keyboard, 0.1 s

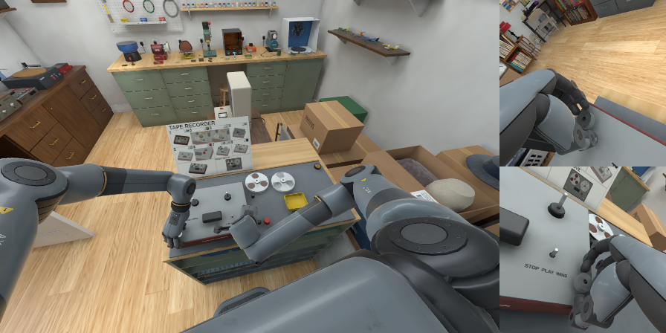R -16 683 287, 0 100 0, 16 0 99, 20, tips 17 21 107, 26 71 109, 6 44 74, -13 40 66. L -278 668 234, 0 100 -1, 32 1 95, 36, tips 16 -21 124, 26 -73 124, 6 -73 124, -15 -73 121. Base. Head -19 49. Camera 753, 0 75 66, 100 0 0

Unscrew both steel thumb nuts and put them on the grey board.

R> x4 thumb 0 3 0 index 0 -2 0 L> x5 thumb 0 -2 0 index 0 3 0 middle 0 3 0 ring 0 3 0
